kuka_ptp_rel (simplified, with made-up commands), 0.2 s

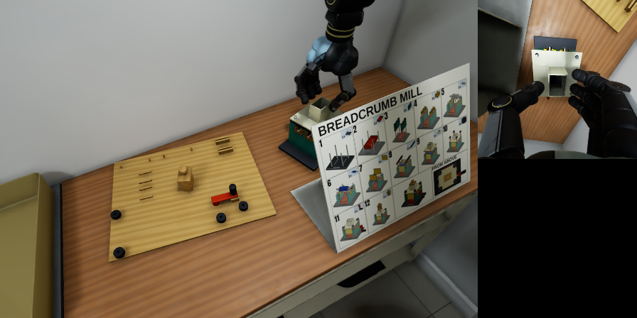R joints 15 36 1 108 2 32 -31, 694 -150 185, 7 1 -100, 96 27 7, 49, tips 0 -37 176, 30 35 178, 0 35 178, -30 35 178. Torso joints 626. Base. Camera 220 311 653, 62 -25 -74, -45 -89 -8

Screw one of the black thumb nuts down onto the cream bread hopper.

PTP_REL {A1 0.00, A2 -0.90, A3 0.01, A4 -0.16, A5 -0.03, A6 1.07, A7 0.05}
